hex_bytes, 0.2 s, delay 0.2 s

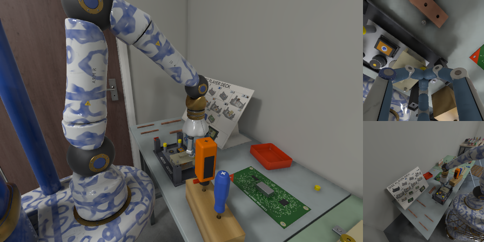R 48 371 539, 1 100 1, 56 0 -83, 0, tips 0 -7 134, 7 4 134, -7 4 134. Base. Camera 437, 0 40 92, 100 0 0

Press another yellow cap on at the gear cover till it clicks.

7FE80185A800800800FFF800800800800800800800800800800800800
